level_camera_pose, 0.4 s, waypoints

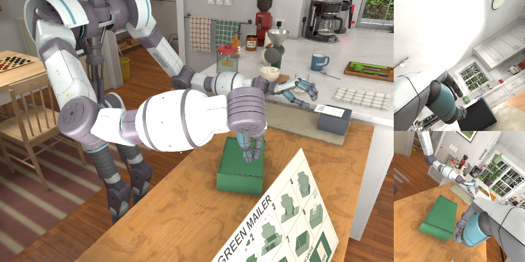R 144 518 710, 8 99 6, 39 -9 91, 0, tips 22 48 154, 29 65 155, 6 64 154. L 499 612 1246, 74 47 -47, -40 88 25, 26, tips 22 -35 153, 30 -81 155, 6 -81 155. Base. Camera 725, -1 52 85, 100 2 0
R536629427508599506539491591000t500500500i500500500m500500500 L625653561574547453460588525026t500500500i500500500m500500500 B500500500

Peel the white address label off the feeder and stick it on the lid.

Rt500504498i500496498m500499499 L626654561574548453460588526026
